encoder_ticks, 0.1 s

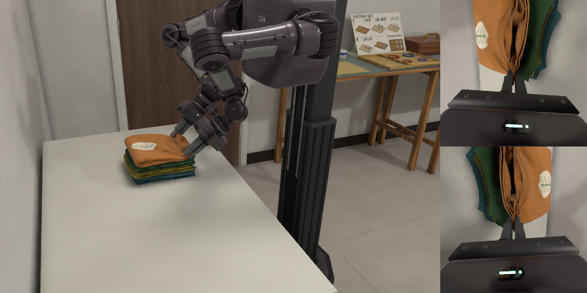R joints 63 49 -143 131 72 -60 -35, 365 -144 80, 75 11 -66, 66 -3 75, 5. L joints 88 -9 -134 118 -83 -65 138, 371 5 79, 74 -16 -66, -66 2 -75, 5. Torso joints 755. Base. Camera 776 1109 685, -38 -81 -44, -91 42 1
2769,2601,425,3537,2870,1368,1645,5,3049,1947,529,3386,1104,1313,3621,5,755,0,0,2048

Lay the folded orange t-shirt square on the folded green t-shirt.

2770,2611,431,3537,2838,1365,1666,3,3051,1948,528,3385,1114,1315,3612,4,755,0,0,2048
